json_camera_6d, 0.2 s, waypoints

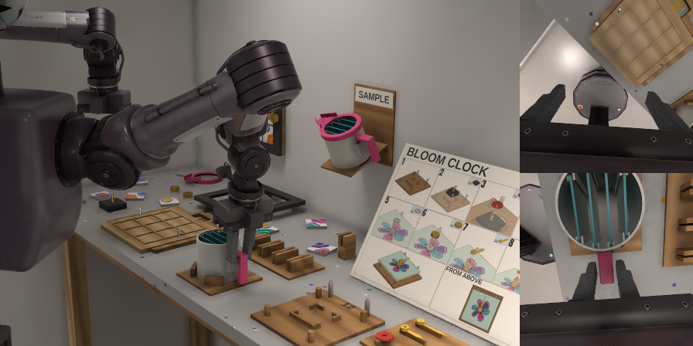R -40 162 1501, -9 91 40, 80 -17 58, 25. L -349 -69 1733, 0 96 28, 98 6 -21, 110. Base. Camera 652, 0 -96 -28
{"right": {"position": [-0.040, 0.162, 1.501], "rotation": [-0.594, -0.373, 0.713, 0.799, -0.170, 0.576], "gripper": 0.025}, "left": {"position": [-0.349, -0.069, 1.733], "rotation": [0.215, -0.275, 0.937, 0.977, 0.059, -0.206], "gripper": 0.110}, "base": [0.000, 0.000, 0.000]}

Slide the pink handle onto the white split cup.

{"right": {"position": [-0.040, 0.162, 1.502], "rotation": [-0.594, -0.373, 0.713, 0.799, -0.170, 0.576], "gripper": 0.028}, "left": {"position": [-0.349, -0.068, 1.733], "rotation": [0.215, -0.275, 0.937, 0.977, 0.059, -0.207], "gripper": 0.110}, "base": [0.000, 0.000, 0.000]}
